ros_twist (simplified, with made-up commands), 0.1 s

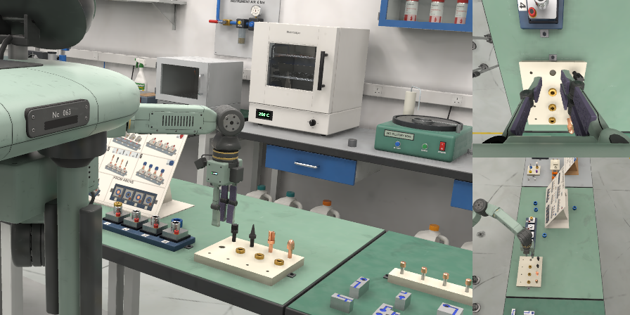R 765 -119 100, 0 0 -100, 97 -23 0, 33. Base. Camera -605 -614 584, 92 31 -22, 34 -94 7

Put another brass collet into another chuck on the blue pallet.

twist: {linear: {x: -0.027, y: -0.139, z: -0.094}, angular: {x: 0.00, y: 0.00, z: 0.00}}
gripper: {position: 0.033}
cmd_vel: {linear: {x: 0.000, y: 0.000}, angular: {z: 0.00}}
